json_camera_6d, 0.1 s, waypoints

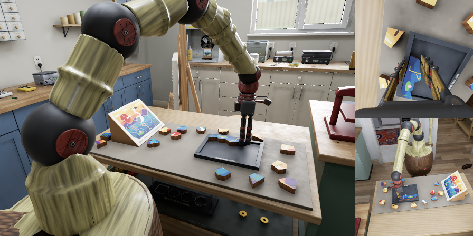R 288 85 971, 4 92 38, -13 38 -92, 45. Base. Camera 1359, -3 -92 -38
{"arm": {"position": [0.288, 0.085, 0.971], "rotation": [0.991, 0.014, -0.135, -0.130, 0.382, -0.915], "gripper": 0.045}, "base": [0.000, 0.000, 0.000]}

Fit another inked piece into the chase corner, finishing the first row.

{"arm": {"position": [0.287, 0.082, 0.969], "rotation": [0.991, 0.019, -0.133, -0.130, 0.378, -0.917], "gripper": 0.045}, "base": [0.000, 0.001, 0.000]}
